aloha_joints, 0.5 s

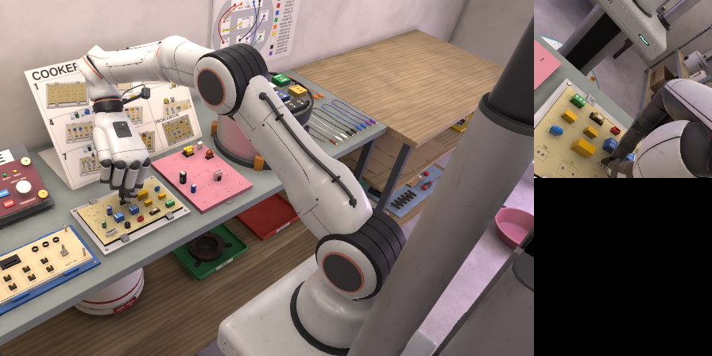R joints -7 54 62 -30 129 138, 604 123 45, -5 21 -98, -100 6 7, 0, tips 22 57 176, 23 77 178, 9 64 89, -14 61 79, -31 59 72. Torso joints 471. Base. Camera -111 488 780, 49 -60 -64, -69 -71 15
[-0.117, 0.948, 1.080, -0.524, 2.255, 2.410, 0.00, 0.022, 0.057, 0.176, 0.023, 0.077, 0.178, 0.009, 0.064, 0.089, -0.014, 0.061, 0.079, -0.031, 0.059, 0.072, 0.471, 0.000, 0.000, 0.000]

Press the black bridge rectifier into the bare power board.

[-0.118, 0.953, 1.085, -0.514, 2.239, 2.418, 0.00, 0.024, 0.073, 0.170, 0.026, 0.062, 0.172, 0.009, 0.064, 0.089, -0.015, 0.061, 0.079, -0.030, 0.059, 0.073, 0.471, 0.000, 0.000, 0.000]
